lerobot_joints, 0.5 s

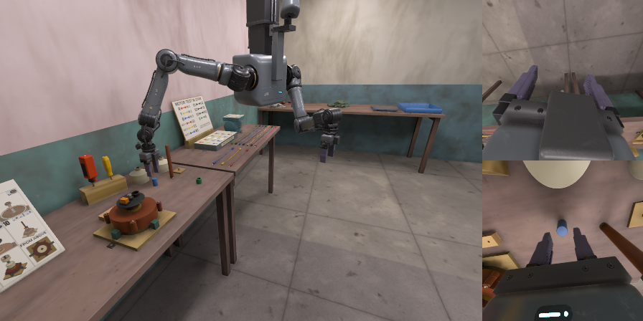R joints 59 130 -146 90 -9 19 32, -201 -661 878, 0 0 -100, -37 93 0, 42. L joints 24 -10 -40 89 19 -115 27, 461 -44 949, 0 0 -100, 7 -100 0, 94. Torso joints 487. Base. Camera 890 -1097 1374, -65 66 -38, 72 70 -3
{"right_j1.pos": 58.8, "right_j2.pos": 130.3, "right_j3.pos": -146.3, "right_j4.pos": 90.3, "right_j5.pos": -9.0, "right_j6.pos": 19.3, "right_j7.pos": 32.1, "right_grip.pos": 44, "left_j1.pos": 24.0, "left_j2.pos": -10.0, "left_j3.pos": -39.8, "left_j4.pos": 89.4, "left_j5.pos": 18.8, "left_j6.pos": -115.1, "left_j7.pos": 27.0, "left_grip.pos": 100, "t1.pos": 487.3, "forward.pos": 0.0, "left.pos": 0.0, "turn_left.pos": 0.0}

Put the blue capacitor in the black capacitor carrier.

{"right_j1.pos": 68.3, "right_j2.pos": 133.2, "right_j3.pos": -146.7, "right_j4.pos": 87.1, "right_j5.pos": -17.5, "right_j6.pos": 17.4, "right_j7.pos": 26.0, "right_grip.pos": 44, "left_j1.pos": 24.0, "left_j2.pos": -10.0, "left_j3.pos": -39.8, "left_j4.pos": 89.5, "left_j5.pos": 18.8, "left_j6.pos": -115.2, "left_j7.pos": 27.0, "left_grip.pos": 100, "t1.pos": 486.7, "forward.pos": -0.1, "left.pos": 0.0, "turn_left.pos": 0.0}
